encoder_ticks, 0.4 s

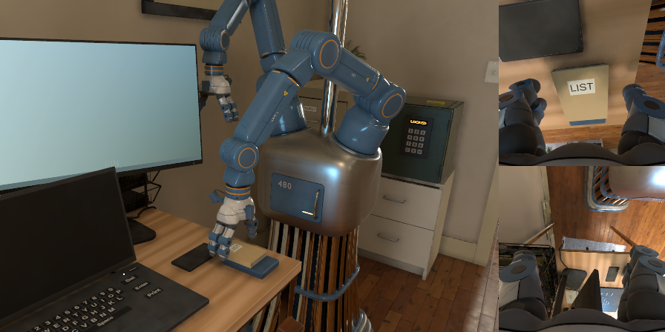R joints 15 -10 6 139 -25 50 -82, 267 -263 300, 0 0 -100, 0 100 0, 115, tips 0 -72 116, 15 70 117, -15 70 117. L joints -23 68 -16 83 -8 36 19, 523 18 54, 0 0 -100, -100 6 0, 104, tips 0 65 117, 15 -62 118, -15 -62 118. Torso joints 181. Camera 1251 526 519, -80 -52 -30, -56 83 4
2215,1939,2117,3634,1765,2614,1110,115,0,-72,116,15,70,117,-15,70,117,1781,2825,1865,2994,1962,2452,2268,104,0,65,117,15,-62,118,-15,-62,118,181

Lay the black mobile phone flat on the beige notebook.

2215,1939,2117,3635,1765,2614,1110,115,0,-72,116,15,70,117,-15,70,117,1808,2866,1956,2862,1856,2574,1994,73,0,48,116,15,-46,117,-15,-45,117,181
